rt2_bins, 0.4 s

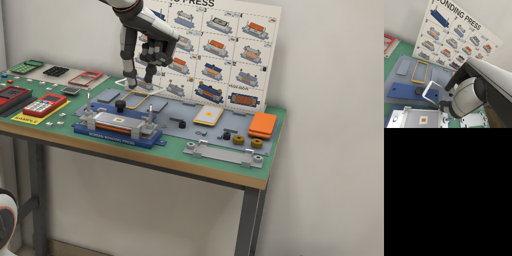R 609 -38 133, 1 3 -100, 94 -33 0, 19, tips 21 37 177, 21 91 179, 10 64 89, -15 61 79, -31 60 72. Base. Camera -388 -464 523, 87 25 -43, 32 -94 9

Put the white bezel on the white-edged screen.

0 96 145 117 129 127 186 248 128 128 128 128 128 128 128 128 128 128 128 128 128 128 128 128 128 128
